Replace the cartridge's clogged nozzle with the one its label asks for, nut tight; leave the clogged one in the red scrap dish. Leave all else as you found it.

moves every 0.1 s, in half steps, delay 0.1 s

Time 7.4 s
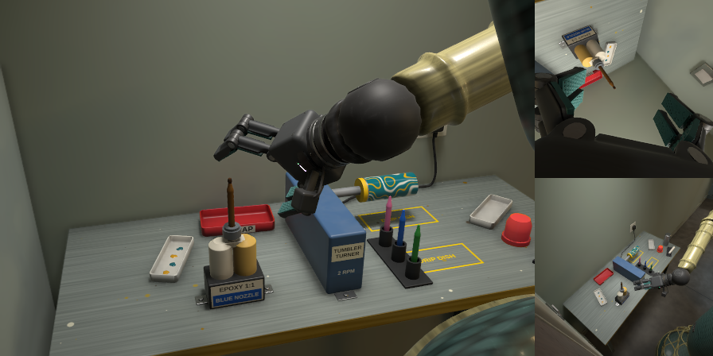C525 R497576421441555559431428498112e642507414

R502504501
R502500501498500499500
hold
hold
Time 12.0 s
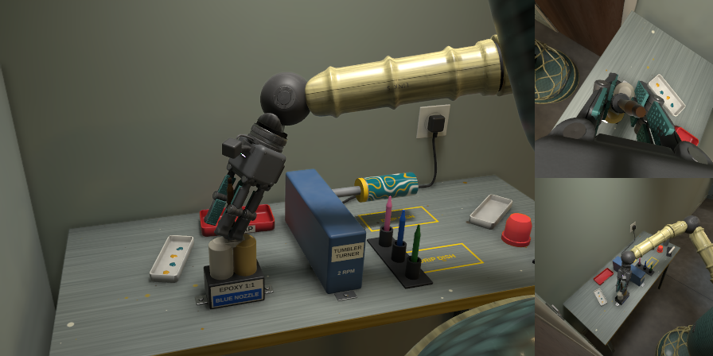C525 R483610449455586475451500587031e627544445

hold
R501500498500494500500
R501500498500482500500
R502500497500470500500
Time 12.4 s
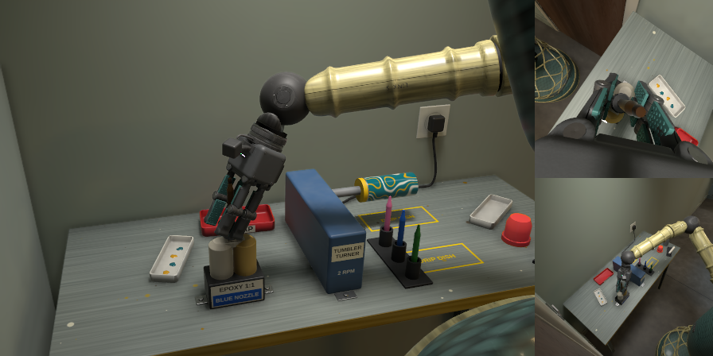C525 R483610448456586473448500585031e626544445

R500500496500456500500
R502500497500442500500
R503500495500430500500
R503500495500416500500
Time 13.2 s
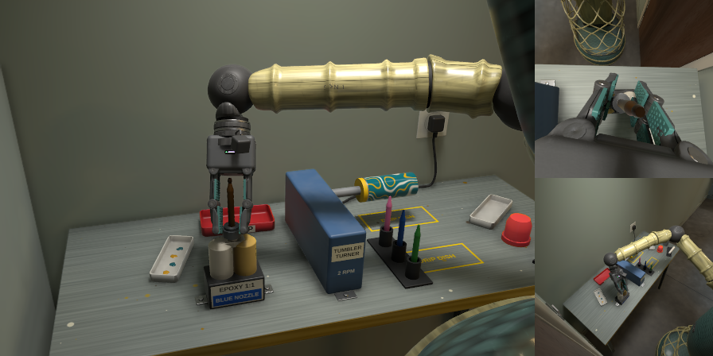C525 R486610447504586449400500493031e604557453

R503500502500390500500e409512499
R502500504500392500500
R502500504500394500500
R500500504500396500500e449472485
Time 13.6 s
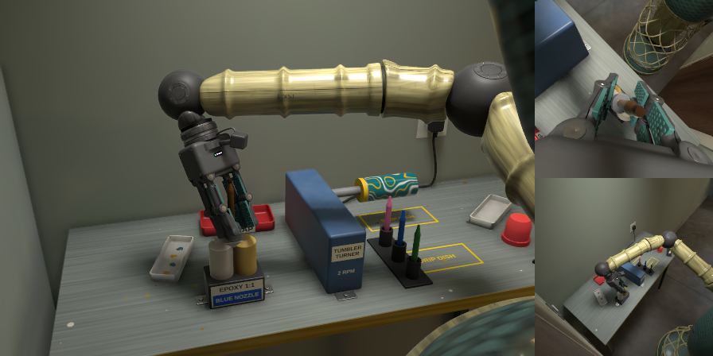C525 R487610448539586467436500423031e585559452

R499500506500394500500e463454479
R497500505500394500500e477426468
R494500506500394500500e486388451
R493500505500394500500e495366435
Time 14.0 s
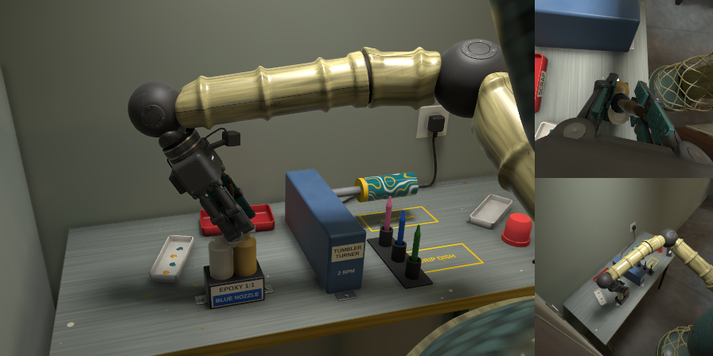C525 R488610450551586504508500400031e578550448

R493500505500392500500e516402452
R491500504500392500500
R490500501497390501500
R488500500497390501500
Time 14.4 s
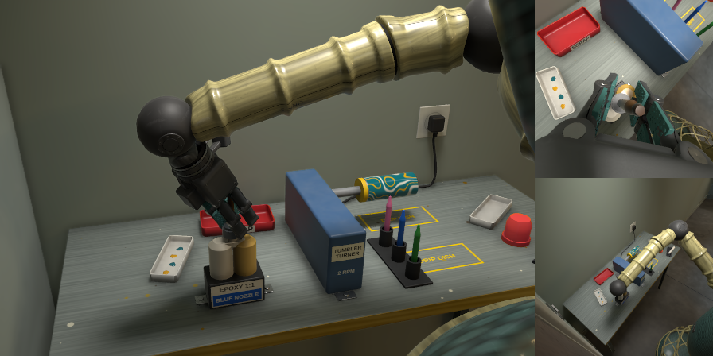C525 R487610452533585540576500436031e581530439

R489500499498390499500
R489500496498392499500
R490500494498392499500e608540520
R490500494497396498500e608550520
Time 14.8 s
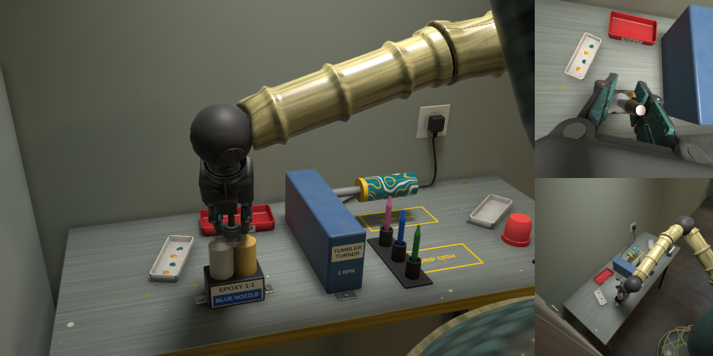C525 R485610452494585552599500511031e600532442

R491500492497404498500e595552515
R492500491498416499500e581550511
R493500492500430500500
R496500491500442500500
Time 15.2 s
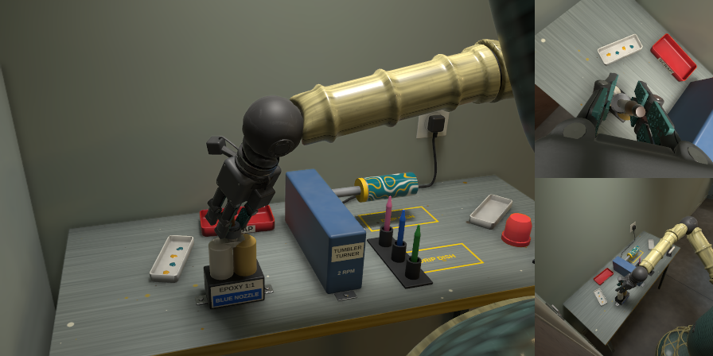C525 R484610452464586537571500570031e621543446

R495500493500456500500
R497500494500470500500
R498500495500484500500
hold
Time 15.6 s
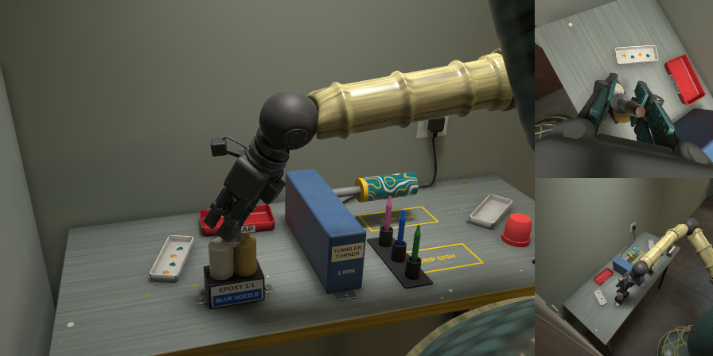C525 R483610451455586526550500587031e628549447

hold
R498500499
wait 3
R501500498500500500514
hold
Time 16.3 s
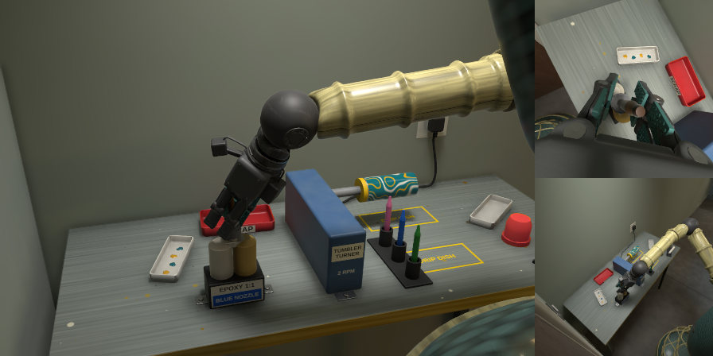C525 R483610451455586525548500588031e628550447

hold
hold
R499500502500502500500
R499500502500520500500
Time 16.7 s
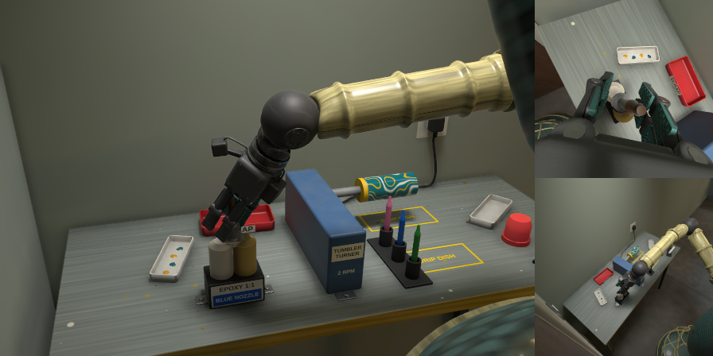C525 R484610451455586525547500588045e629550447

R501500503500542500500
R502498501500562500500
R503498502501576498500e433452492
R505500503501588498500
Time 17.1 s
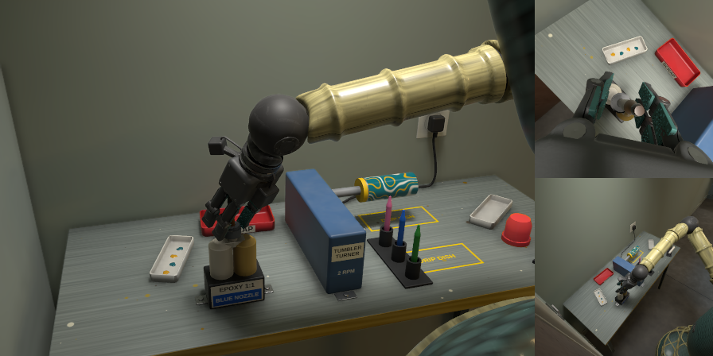C525 R484610452466586538575500566045e623544445

R505500503500598500500
R506498501500604500500
R505498498501608498500e386462482
R506500497499612497500
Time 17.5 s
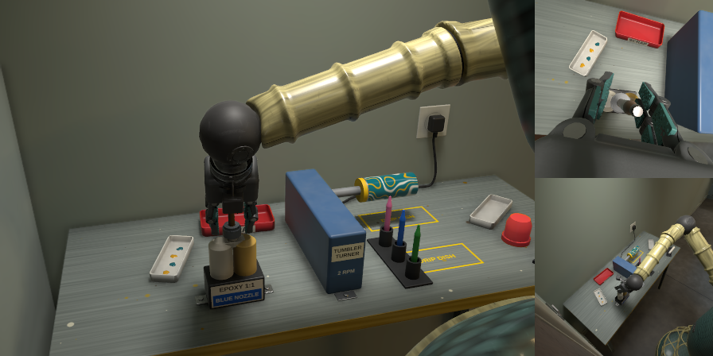C525 R486610452499586551600501500045e604533442

R506500497501614498500
R507498495501614498500
R505498491501612498500e418478474
R504500493500612500500e434484479
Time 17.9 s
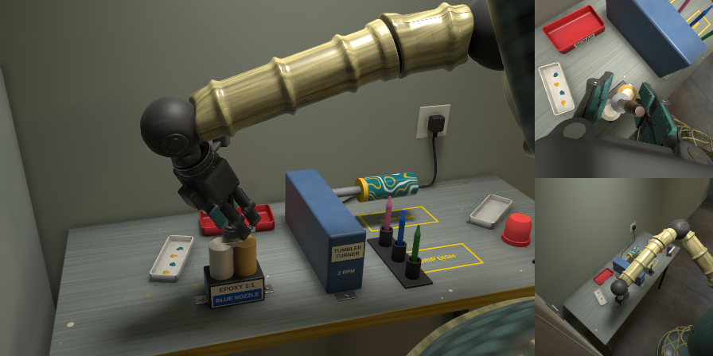C525 R487610451538586534567500425045e583529439

R500496491500614500500e459512500
R502500492500614500500
R501502494500612500500
R499500490500612500500
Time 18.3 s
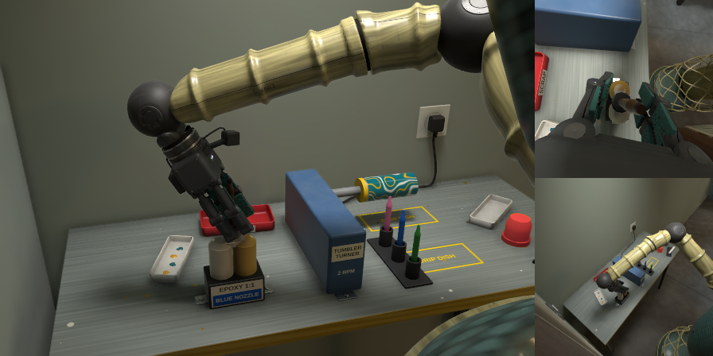C525 R488610450551586494489500401045e573530437

R494500490500610500500
R496502495500612500500
R496500495500612500500
R494498494501612503500
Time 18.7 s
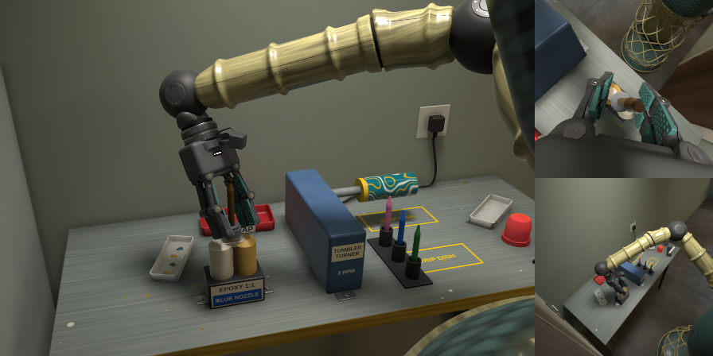C525 R487610448530586458419500442045e579531439

R493498496501614503500
R493498501501612503500
R492498502502612501500
R495498502502614501500e578440455
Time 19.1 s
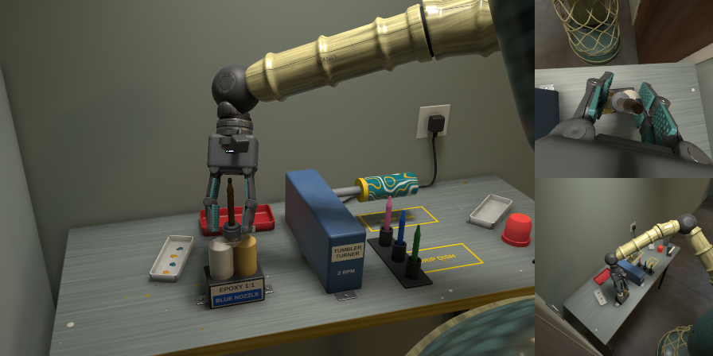C525 R485610448495586449401500511045e596526438

R495498502501612503500
R495498504501610503500e553428438
R497498505502608501500e527420428
R499500506503598499500e500416419
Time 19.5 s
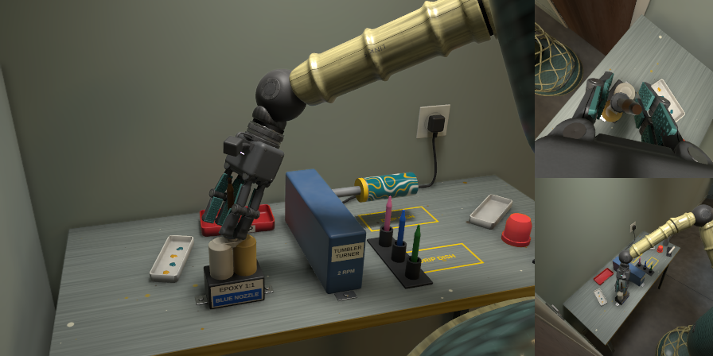C525 R483610449456586473450501586045e609512427

R499498502504576500500e484432431
R500498500502550501500
R502500501502522501500e489476475
hold
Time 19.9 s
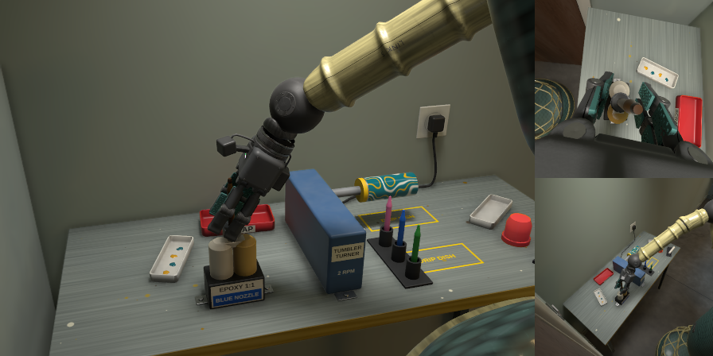C525 R483610450448586498497501600045e608498413

hold
R498500499500500500500
R499498497500500500460
R500500500500500500460
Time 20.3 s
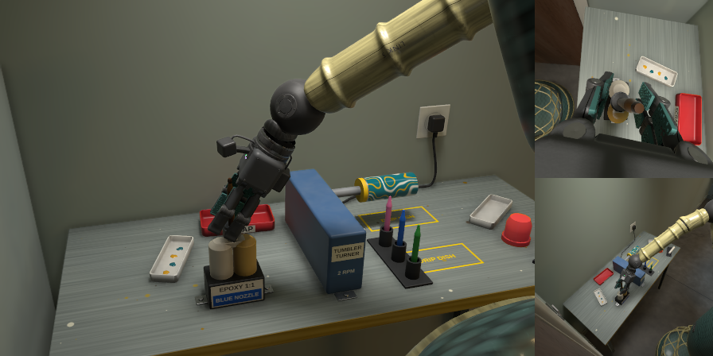C525 R483610450448586499498500600045e607497413

R500500500500500500460
R500500500500500500490
R498500499500494500490
R499500497500480500490e530540540
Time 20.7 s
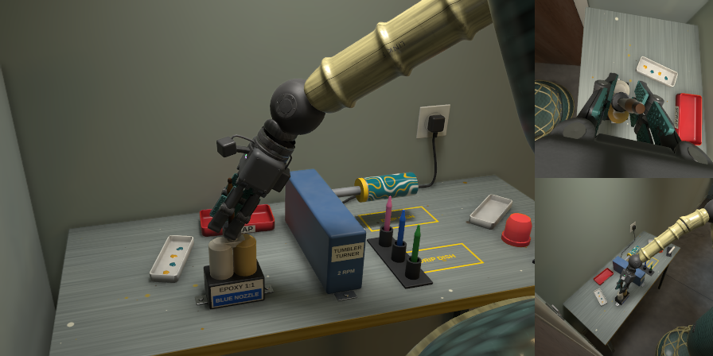C525 R483610449448586499497500600031e608497413

R499502497500462500500e548572569
R500502496500444500500
R501502494500428500500
R501502494499410502500
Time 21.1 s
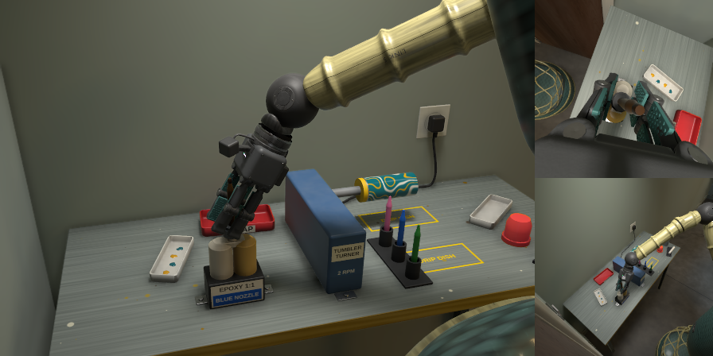C525 R483610449452586483465500594031e615509424

R502502492497398501500
R504502493497392501500
R504502493497390501500
R505502496497388501500
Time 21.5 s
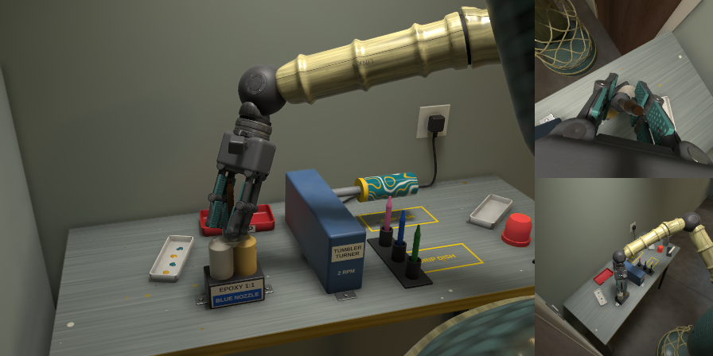C525 R484609448473586457416500554031e611530440

R506502497497388501500
R507502499497388501500
R506502501497390501500e409514502
R508502502497396501500
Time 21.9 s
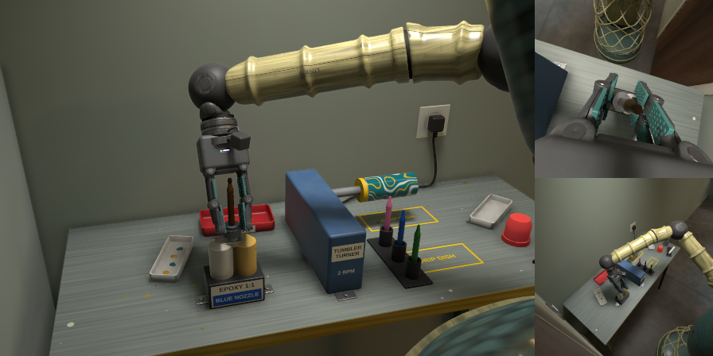C525 R486609448518586453406500465031e593539445

R505502503498400499500
R506502506498398499500
R505502507498392499500
R503502506498390499500
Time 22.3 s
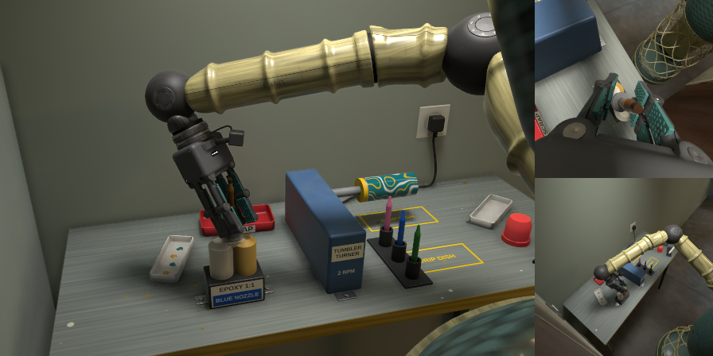C525 R487609449546586478456501410031e579540444

R501502507498394499500e486462476
R500502509498392499500e488412447
R498502508499390497500e507416451
R497502510499390497500e534458480
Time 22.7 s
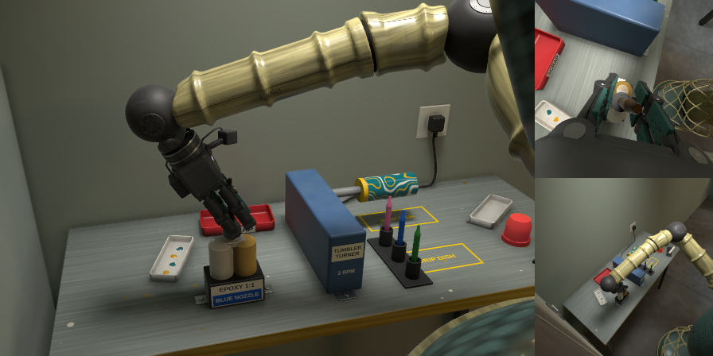C525 R487609450547586519535501406031e575530438

R495502509498390499500
R493502508498388499500
R492502507499390497500
R493502505499390497500
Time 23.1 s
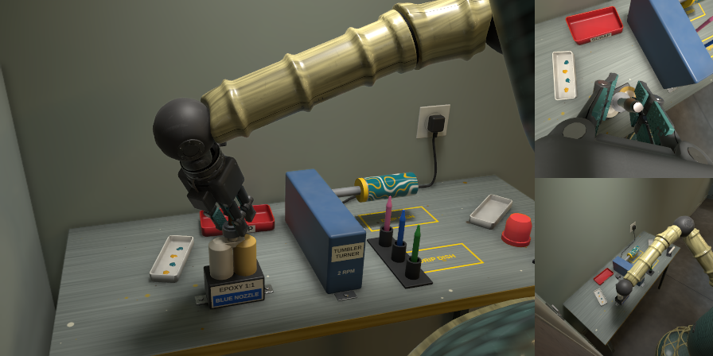C525 R486609452519586548593501462031e587524436

R491502504499390497500
R492502502499394497500e608550524
R493502501499400497500
R493502501499408497500
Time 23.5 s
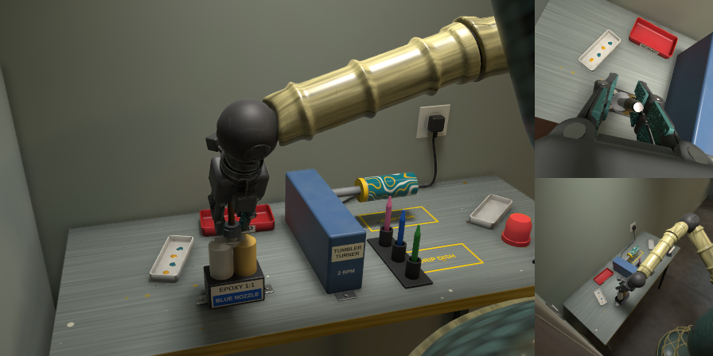C525 R485609452479586547592501540031e609531441

R494502499501418498500
R494502499501432498500
R496502500501450498500e534542513
R496502500503468499500
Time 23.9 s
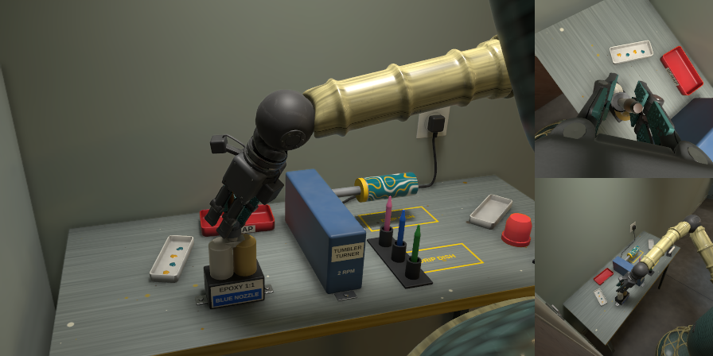C525 R484609451457586529556500583031e626541444

hold
hold
hold
R498500499500500500500
hold
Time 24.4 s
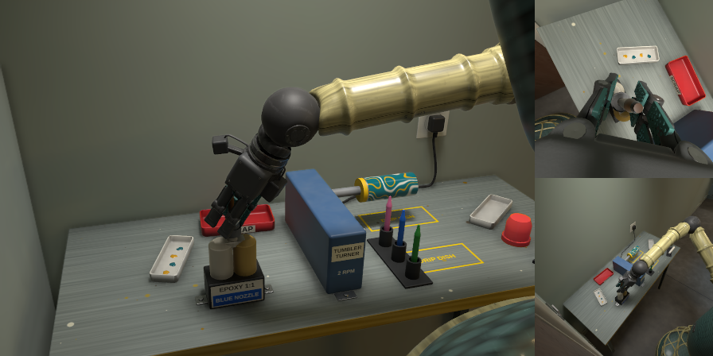C525 R484609451455586524548500588031e629545445

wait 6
R498500499500500500514
hold
hold
hold
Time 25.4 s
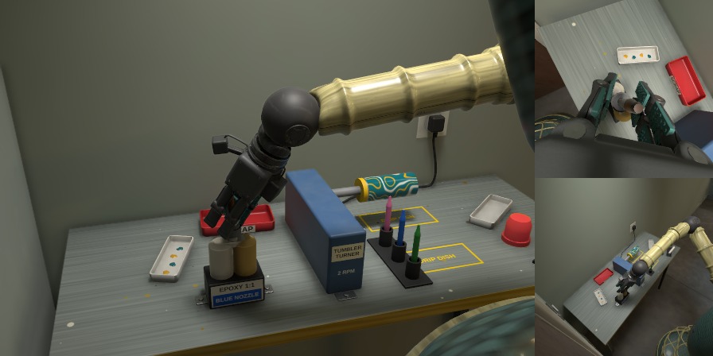C525 R484609451455586524548500588043e629545445

R500500500500506500500
R502502501501524498500
R502502504501544498500
R501500503501564498500
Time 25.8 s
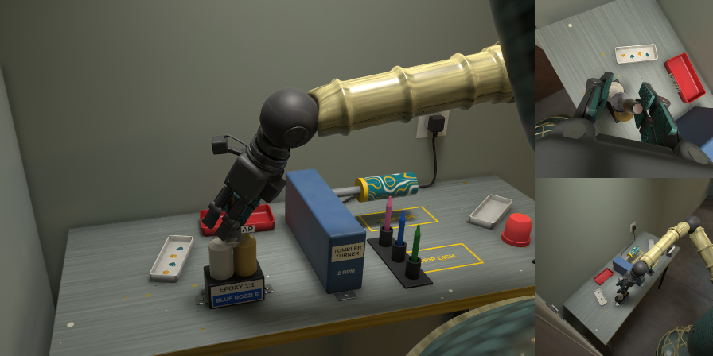C525 R484609451457586528554500584045e627544445

R502500504500580500500e429448487
R505500503502590501500
R505498503501598498500
R506498501501604498500e386452479
